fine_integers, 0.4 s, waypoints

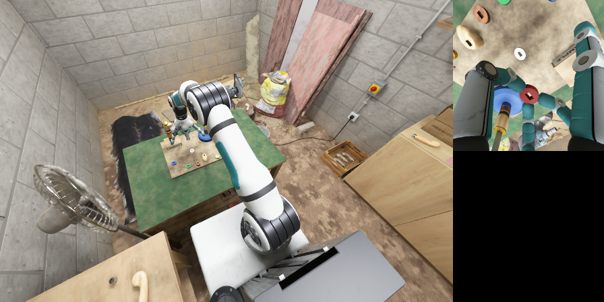R 713 88 137, 0 0 -100, 100 -9 0, 26, tips 0 -21 131, 94 -31 143, 13 17 132, -13 17 132, -94 -31 143. Base. Camera 10 157 894, 53 -25 -81, -42 -91 0
71279,8770,13723,23179,21195,75,2626,0,-2061,13143,9390,-3054,14350,1305,1741,13162,-1263,1682,13160,-9441,-3055,14322,0,0,0

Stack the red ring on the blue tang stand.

73894,1872,19520,23173,21171,66,1165,0,-1670,12882,9334,-3030,14385,1088,1441,12900,-989,1396,12897,-9379,-3030,14360,5,15,6
